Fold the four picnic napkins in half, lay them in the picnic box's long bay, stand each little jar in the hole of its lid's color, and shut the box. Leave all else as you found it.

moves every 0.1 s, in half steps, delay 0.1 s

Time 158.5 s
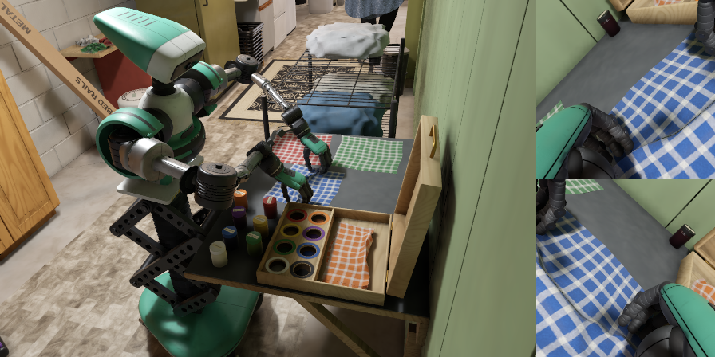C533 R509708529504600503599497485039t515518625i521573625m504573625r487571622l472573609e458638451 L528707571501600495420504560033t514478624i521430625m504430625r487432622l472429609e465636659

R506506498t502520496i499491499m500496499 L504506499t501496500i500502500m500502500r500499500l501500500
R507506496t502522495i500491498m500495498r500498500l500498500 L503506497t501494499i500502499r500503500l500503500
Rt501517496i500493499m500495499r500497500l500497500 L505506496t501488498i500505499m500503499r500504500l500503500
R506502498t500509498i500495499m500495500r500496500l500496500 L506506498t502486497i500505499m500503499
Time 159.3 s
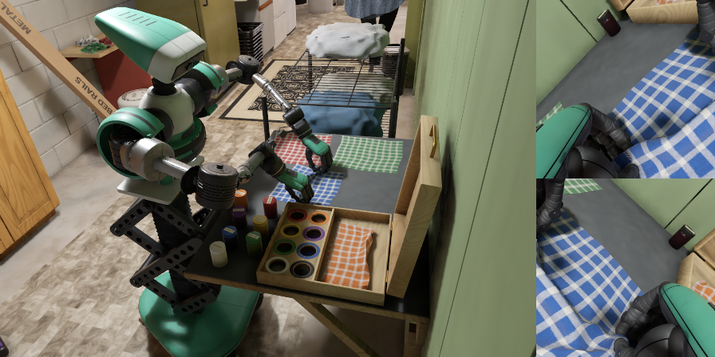C533 R511708528504600503599496485003t516543620i521559623m505563624r487563622l472564609e458638451 L529708571501600495420504560009t516462621i521439624m504436624r487437622l472435609e466637658

R502500499r500496500l500497500 Lt500499500i500501500m500500501r500503500l500503500
R502502499t500499501i500499500l500497500 L502502499t501489497i500507498m500503499
R501502498t500498501r500498500 Lt501488496i500508498
R501502498t500497502i500501501 Lt501490497m500504499r500502500l500502500
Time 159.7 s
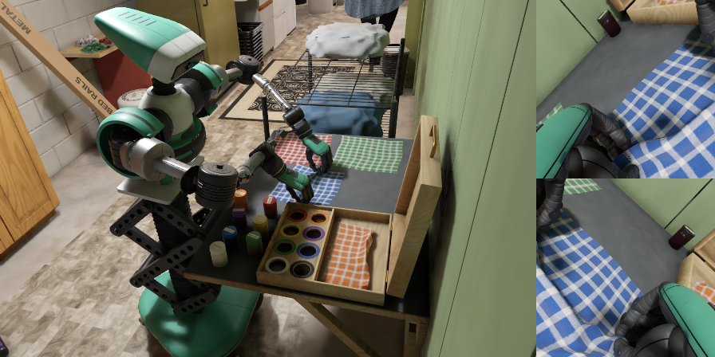C533 R511708528504600503599496485002t516542621i521558623m505561624r487558622l472560609e458638452 L530708570502600494420505560005t516460621i521441623m504438624r487439622l472438609e466637658

Rt499496502m500500501r500499500l500499500 Lt500496499i500503500r500502500l500502500
Rt499495502i500502501r500499500l500499500 L500500500499500498500t500498500m500502500
Rm499500501r500498500l500498500 Lt500500501r500502500l500502500
Rt499496501 Lt500502501i500501500m500501501r500502500l500502500
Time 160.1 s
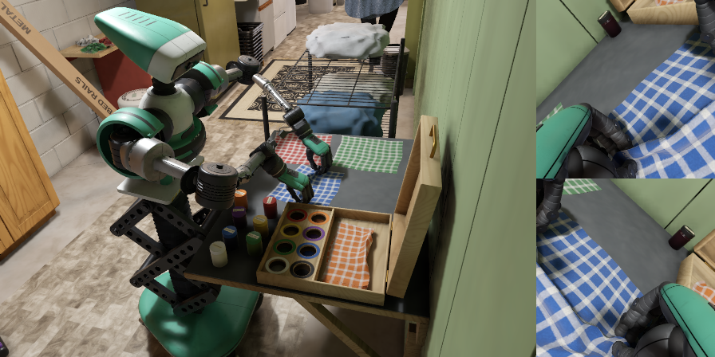C533 R512708528504600503599496485005t516539622i521559624m505560624r487557622l472559609e458638451 L530708570502600494420505560001t516457621i521443624m504440624r487441622l472440609e466637658

R500502500t499496501 Lt500504502r500502500l500502500
Rt499495501m500500501r500499500 Lt500505502i500499501m500500501r500502500l500502500
Lt499505502
Lr500502500
Lt499504501l500501500
Rt500497501
Rt500501500i500499500 L500502500501500502500t500499500i500502499m500501500
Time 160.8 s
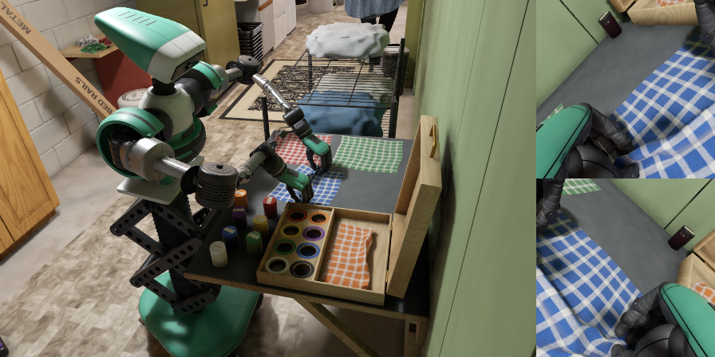C533 R512708528504600503599496485008t515536623i521559625m504559625r487555622l472558609e458638452 L530708570503600494420506560005t516461623i521442625m504441625r487445622l472443609e466637658

Rt500504499i500497499m500499500 Lt500497499i500503499m500502500
L500502500501500502500
R499504498501500502500t500504499l500499500
Ri500499500 L498504501502500501500t500498500
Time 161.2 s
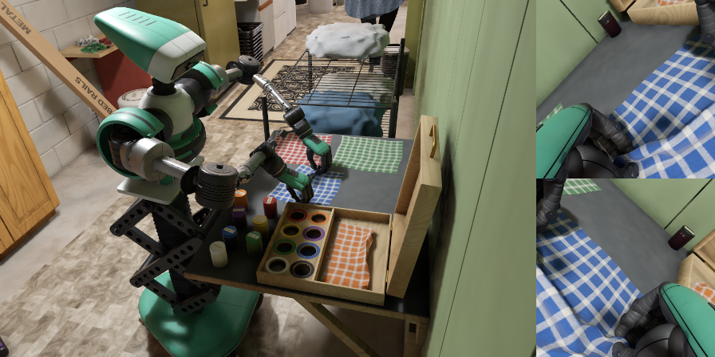C533 R512708528504600503599496485003t515539622i521557624m504559625r487555622l472558609e458638452 L530708570502600494420505560002t516460622i521444624m504441625r487446622l472443609e467637658

R498504501501500504500m500499500 L498504501503500503500l500501500
hold
R498504501499500504500r500499500 Li499502500m500502500r500501500
Ri500499500 L498504501501500502500
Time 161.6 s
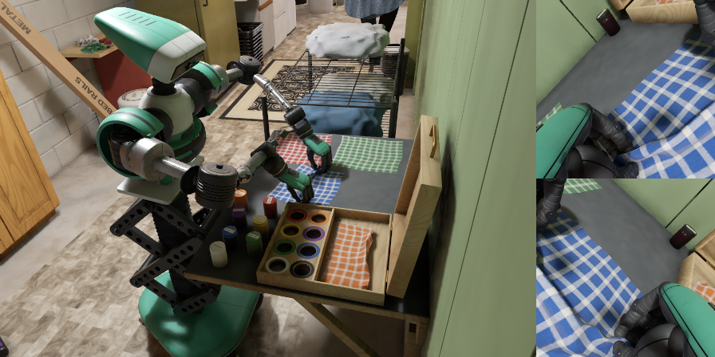C533 R512708528503600504599498485002t515540622i521556624m504559624r487555622l472557609e458638451 L530708570501600496420503560002t516459623i521444624m504441625r487446622l472444609e467637657

Lt500498500l500501500
R498504499501500502500t500502500m500498500 L498504501501500504500t500497499i500503499m500503499r500501500
hold
Rl500499500 Lr500501500l500501500
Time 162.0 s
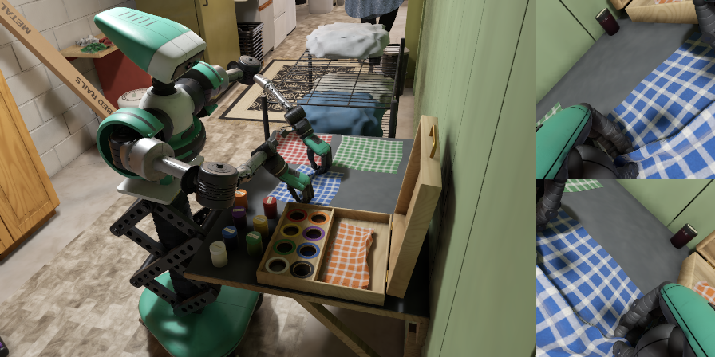C533 R512708528502600503599499485002t515540622i521556624m504559624r487554622l472557609e459638452 L530708570499600496420502560001t516459623i521444625m504442625r487447622l472445609e467637657

Ri500498500m500498500r500499500
Lm500502500
Rt500502499l500499500
Rt501503499m500497500r500499500
hold
Rt501504499i500497499 Lt500496499m500502500
R496502499 L499502502i500504499
R496500499 L499500502
R498498501t500504499m500497499r500499500l500499500 L500498500t500495499
